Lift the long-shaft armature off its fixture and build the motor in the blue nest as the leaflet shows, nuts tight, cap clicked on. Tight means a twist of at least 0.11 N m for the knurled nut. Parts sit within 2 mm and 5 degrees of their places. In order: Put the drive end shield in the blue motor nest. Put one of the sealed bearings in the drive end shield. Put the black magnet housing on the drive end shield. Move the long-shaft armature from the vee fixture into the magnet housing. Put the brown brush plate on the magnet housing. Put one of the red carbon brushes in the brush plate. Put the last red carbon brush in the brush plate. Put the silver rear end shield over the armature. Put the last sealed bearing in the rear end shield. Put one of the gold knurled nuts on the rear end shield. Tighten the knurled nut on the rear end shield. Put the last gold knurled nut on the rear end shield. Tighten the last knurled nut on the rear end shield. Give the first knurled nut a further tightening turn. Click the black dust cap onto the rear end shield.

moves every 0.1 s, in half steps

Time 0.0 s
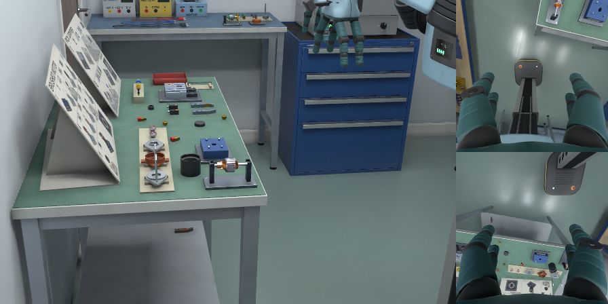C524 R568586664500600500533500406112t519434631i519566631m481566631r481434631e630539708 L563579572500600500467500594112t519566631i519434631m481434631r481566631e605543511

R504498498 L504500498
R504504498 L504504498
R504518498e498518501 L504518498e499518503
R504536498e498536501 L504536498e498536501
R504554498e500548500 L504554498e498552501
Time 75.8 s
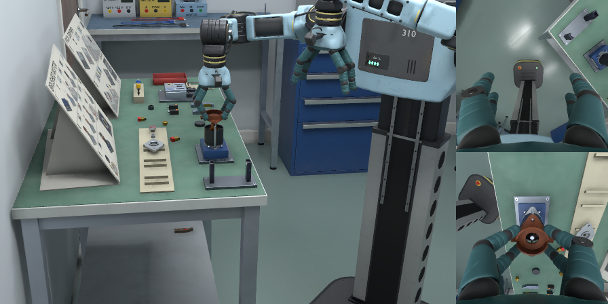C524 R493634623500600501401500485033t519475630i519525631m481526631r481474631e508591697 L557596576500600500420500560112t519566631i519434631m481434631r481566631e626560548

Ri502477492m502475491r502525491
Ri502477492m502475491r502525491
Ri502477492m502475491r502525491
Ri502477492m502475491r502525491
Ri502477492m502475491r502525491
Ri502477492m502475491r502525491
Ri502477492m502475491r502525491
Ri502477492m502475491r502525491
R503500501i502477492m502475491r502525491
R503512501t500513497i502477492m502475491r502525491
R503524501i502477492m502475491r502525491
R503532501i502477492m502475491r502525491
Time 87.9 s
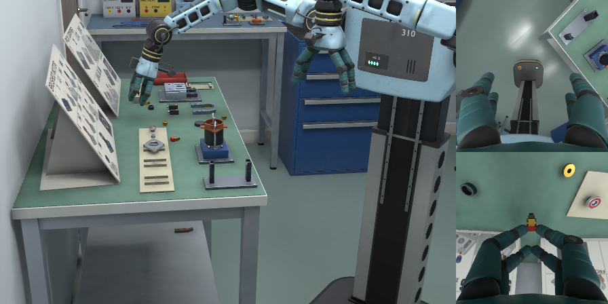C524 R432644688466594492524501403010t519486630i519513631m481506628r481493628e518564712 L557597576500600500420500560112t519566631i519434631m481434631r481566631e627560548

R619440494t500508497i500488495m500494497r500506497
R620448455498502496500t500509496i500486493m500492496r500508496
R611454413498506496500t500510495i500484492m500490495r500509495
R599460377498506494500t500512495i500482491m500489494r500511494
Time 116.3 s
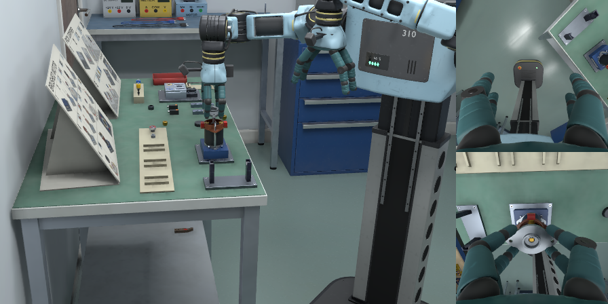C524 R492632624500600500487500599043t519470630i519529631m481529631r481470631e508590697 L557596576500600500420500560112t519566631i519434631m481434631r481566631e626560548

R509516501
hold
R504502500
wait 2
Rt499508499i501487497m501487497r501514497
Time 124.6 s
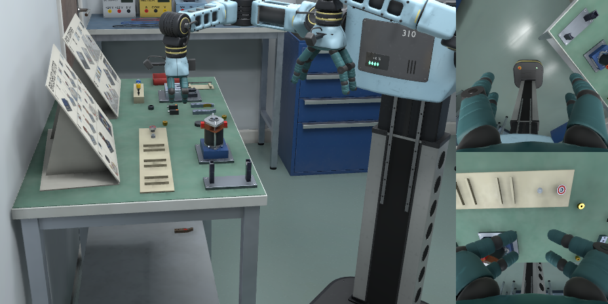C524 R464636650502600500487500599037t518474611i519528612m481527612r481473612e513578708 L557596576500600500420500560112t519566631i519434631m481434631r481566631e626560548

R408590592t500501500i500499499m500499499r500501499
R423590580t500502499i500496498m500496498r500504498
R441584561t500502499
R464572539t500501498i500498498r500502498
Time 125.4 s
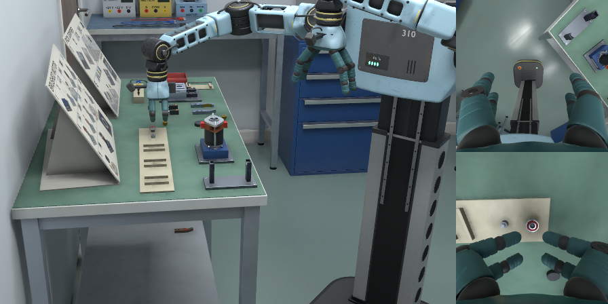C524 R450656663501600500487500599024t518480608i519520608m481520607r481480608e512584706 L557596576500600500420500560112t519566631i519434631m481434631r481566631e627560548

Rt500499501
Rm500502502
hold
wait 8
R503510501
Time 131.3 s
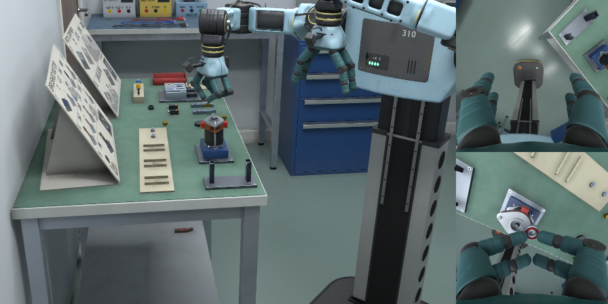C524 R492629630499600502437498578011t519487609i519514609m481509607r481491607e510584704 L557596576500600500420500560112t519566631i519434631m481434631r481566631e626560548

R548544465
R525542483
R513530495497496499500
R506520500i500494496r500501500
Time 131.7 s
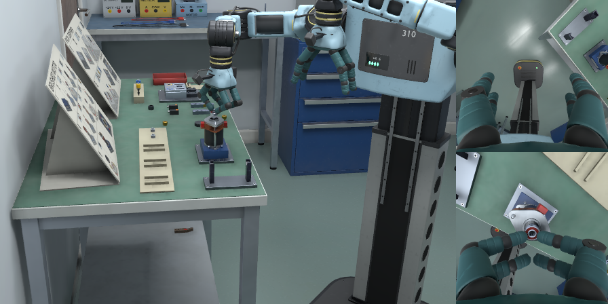C524 R496636627499600501433498574011t519487609i519514609m481509607r481490607e509588701 L557596576500600500420500560112t519566631i519434631m481434631r481566631e626560548

Rm500499500
hold
hold
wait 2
R502502499m500501500r500499500
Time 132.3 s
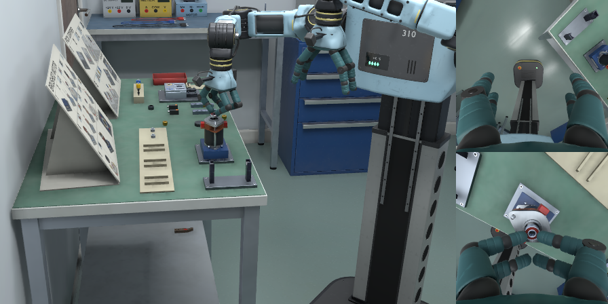C524 R497637627499600501433499574011t519487609i519514609m481508607r481491607e510588702 L557596576500600500420500560112t519566631i519434631m481434631r481566631e626560548

R502506499i500495497
R502510499t500503499
R503510501
R503510501
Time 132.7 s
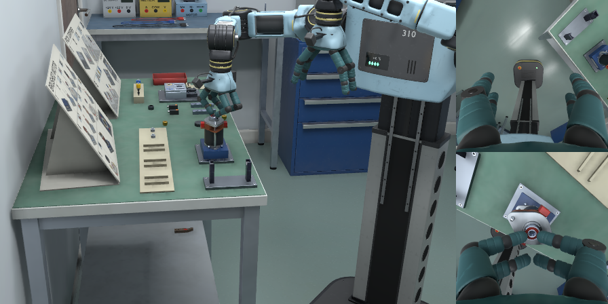C524 R496638627499600501433499574011t519487610i519514609m481509607r481490607e510588702 L557596576500600500420500560112t519566631i519434631m481434631r481566631e626560548

R503508501
hold
hold
hold
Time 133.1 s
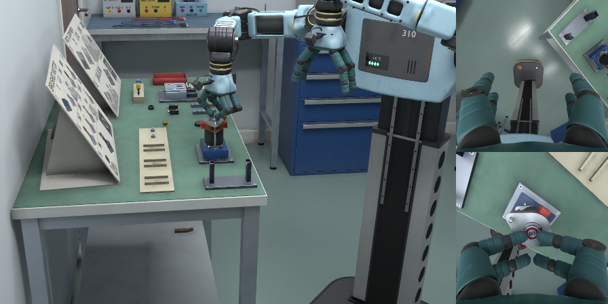C524 R496639627499600501433499574011t519487610i519514609m481509607r481490607e510589702 L557596576500600500420500560112t519566631i519434631m481434631r481566631e626560548

hold
hold
R504494500i500496497
R504488500
R503484501
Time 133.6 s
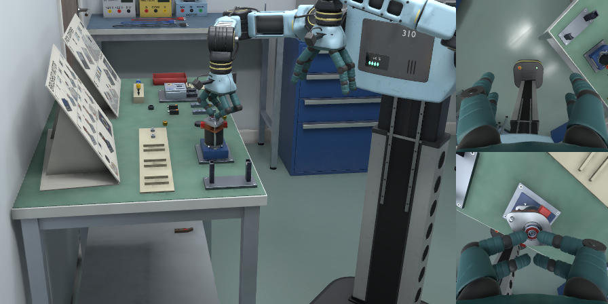C524 R496639627499600501433499574011t519487610i519514609m481509607r481490607e510588702 L557596576500600500420500560112t519566631i519434631m481434631r481566631e626560548

R503486501
R503490501m500501501r500499501
hold
hold
hold
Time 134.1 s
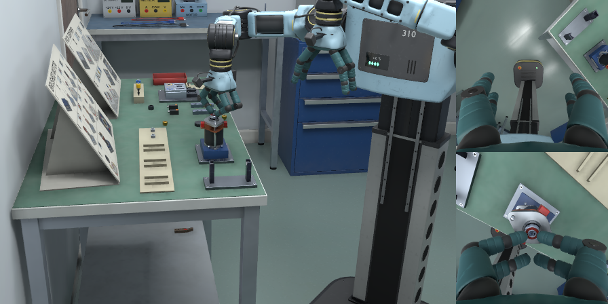C524 R496637627499600501433499574011t519487610i519514609m481510608r481490608e510588702 L557596576500600500420500560112t519566631i519434631m481434631r481566631e626560548

hold
R503500501503500492500
R503502501505500487500
R503504501505500487500
R503506501
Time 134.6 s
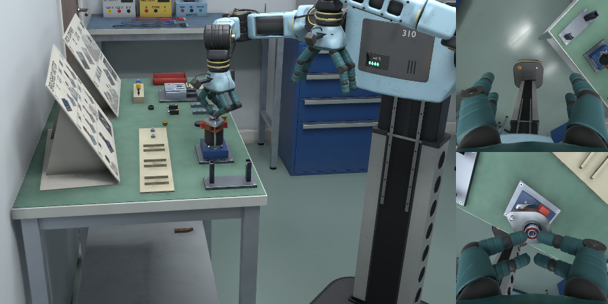C524 R496638627504600503433501574011t519487610i519514609m481510608r481490608e509590700 L557596576500600500420500560112t519566631i519434631m481434631r481566631e626560548

hold
hold
hold
hold
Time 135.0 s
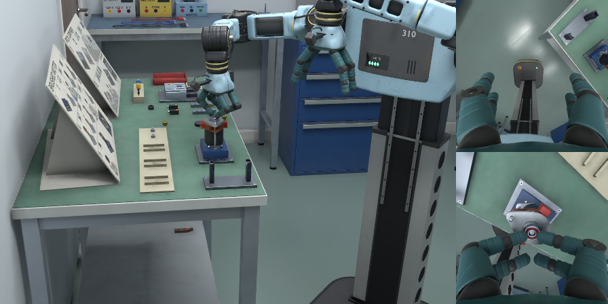C524 R497638627505600503433501574011t519487610i519514609m481510608r481490608e509591700 L557596576500600500420500560112t519566631i519434631m481434631r481566631e626560548

hold
Rt500501499i500498499
Rt500501500i500500501
Rt500498500i500502500m500502500r500498500
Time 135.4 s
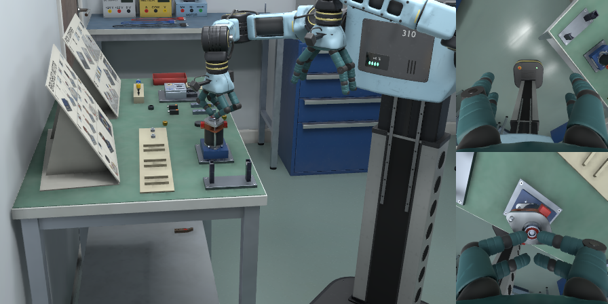C524 R496638627505600503433501574011t519487610i519514609m481510608r481490608e509591700 L557596576500600500420500560112t519566631i519434631m481434631r481566631e626560548

Rt500495500i500505500m500505500r500495500
Rt500492499i500507499m500509500r500492500
Rt500494500i500505500m500508501r500492501
Rt500497500i500502500
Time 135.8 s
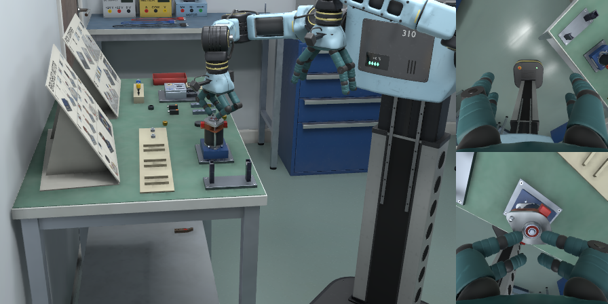C524 R497638627505600503433501574023t519480609i519520609m481517608r481483608e509591700 L557596576500600500420500560112t519566631i519434631m481434631r481566631e626560548

hold
R503494501
R503486501
R503480501t500500499
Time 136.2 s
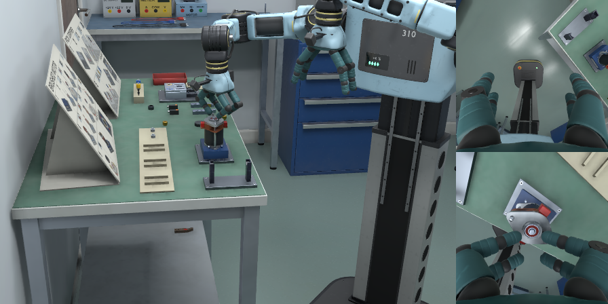C524 R496638627505600503433501574024t519479610i519520609m481519609r481480609e509591700 L557596576500600500420500560112t519566631i519434631m481434631r481566631e626560548

R504476500
R504478498
R504482498
R503488501
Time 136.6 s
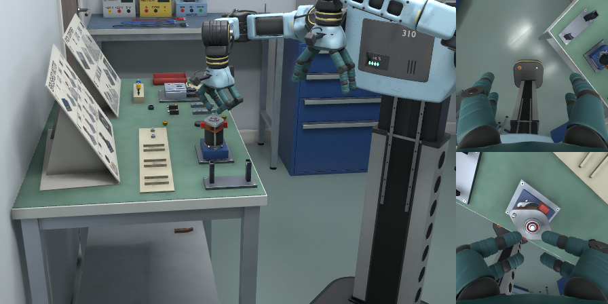C524 R497635627505600503433501574024t519480609i519520609m481519609r481480609e509590699 L557596576500600500420500560112t519566631i519434631m481434631r481566631e626560548

hold
R503496501
hold
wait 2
Rt500499503i500502502m500502503r500498503
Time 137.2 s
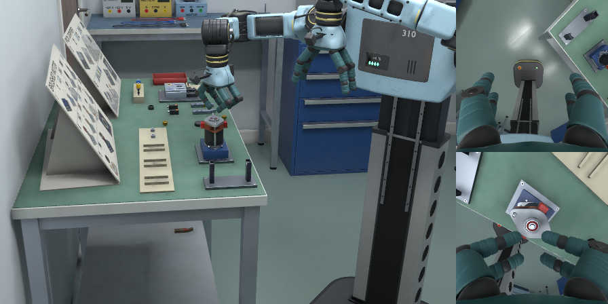C524 R496634627505600503433501574024t519479609i519520609m481519609r481480609e509590699 L557596576500600500420500560112t519566631i519434631m481434631r481566631e626560548

Rt500489513i500511512m500512513r500488513
Rt500474521i500528521m500529521r500472521
Rt500464519i500539519m500539519r500461519
Rt500466509i500535511m500535511r500465511
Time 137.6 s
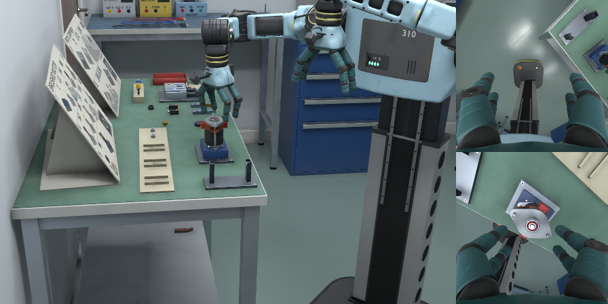C524 R496634627505600503433501574084t519449631i519549630m481550630r481451630e509590699 L557596576500600500420500560112t519566631i519434631m481434631r481566631e626560548

Rt500479502i500520504m500520504r500480504
Ri500511500m500511500r500489500
Rt500497500
hold
R503490501t500512500i500489500m500489500r500511500
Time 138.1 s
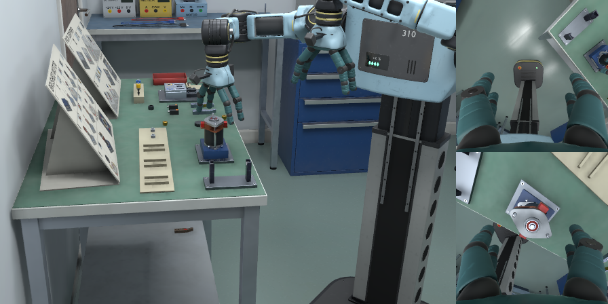C524 R496634627505600503433501574112t519434631i519566631m481566631r481434631e509590699 L557596576500600500420500560112t519566631i519434631m481434631r481566631e626560548

R503472503t500512500
R505462524501500497500t500511499i500489499m500489499r500511499
R509462563503500497500t500510499i500490499m500490499r500510499
R512474608506498493500t500511500i500490500m500490500r500510500
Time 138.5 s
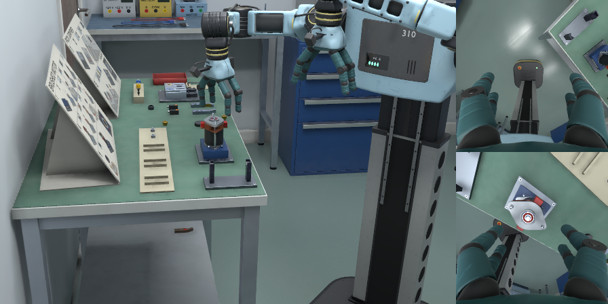C524 R497629631506600504433501574085t519450631i519551631m481551631r481449631e509587702 L557597576500600500420500560112t519566631i519434631m481434631r481566631e626560548

R514488644510498492500t500512500i500488500m500488500r500512500e580340603
R517508662511498491500t500512500i500488500m500488500r500512500e601340597
R517530668511500489500t500512500i500489500m500489500r500511500e606368578
R517550668509500490500t500512500i500488500m500489500r500512500e603400561
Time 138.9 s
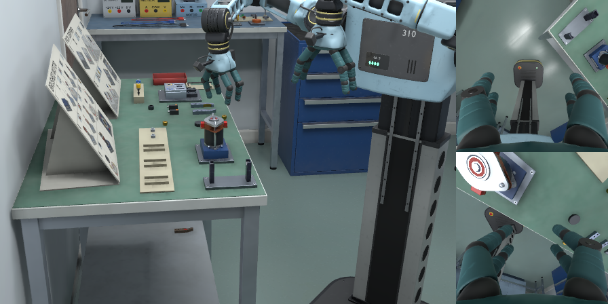C524 R499631656511599509432500573057t519465631i519538631m481538631r481462631e523563717 L558596576500600500420500560112t519566631i519434631m481434631r481566631e626560548

R517562668509500490500t500512500i500488500m500488500r500512500
R517568666510500492500t500512500i500488500m500488500r500512500
R517570666511500491500t500505500i500488500m500488500r500512500
R517566655511498491500t500505500i500494500m500494500r500506500
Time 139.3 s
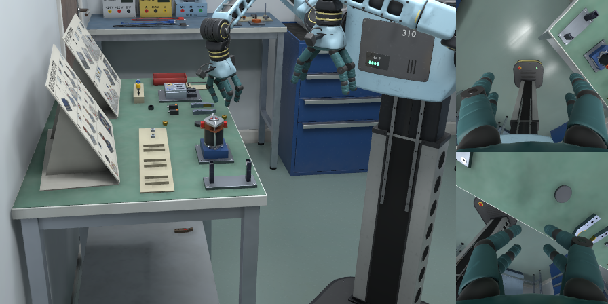C524 R501642681516598514432501573032t519476631i519525631m481525631r481475631e536552723 L557596576500600500420500560112t519566631i519434631m481434631r481566631e626560548

R515558637510498494500t500504500i500494500m500494500r500506500
R513548605508498494500t500504499i500495499m500495499r500505499
R509538570t500510497i500485495m500485495r500515495
R506528541t500504499i500494498m500494498r500506498
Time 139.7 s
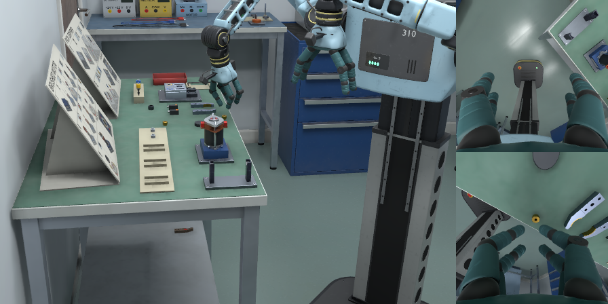C524 R502650697519597517431501572015t519484630i519516629m481516629r481484629e540550724 L557596576500600500420500560112t519566631i519434631m481434631r481566631e626560548

R504520520t500498501i500502501m500501501r500499501
R503514507
Ri500505502r500495502
hold
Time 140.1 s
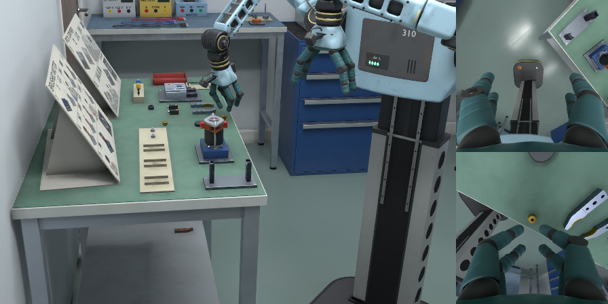C524 R502652699519596518431500572023t519480631i519519631m481519631r481481631e539550724 L557596576500600500420500560112t519566631i519434631m481434631r481566631e626560548

Rm500501500
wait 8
R503512503
R503526503
R503536503
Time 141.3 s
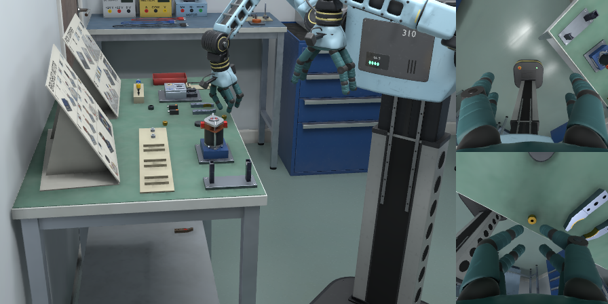C524 R502654699519596518431500572023t519480631i519520631m481520631r481480631e539551724 L557596576500600500420500560112t519566631i519434631m481434631r481566631e626560548

R503534501
R503526501
R503518501
hold
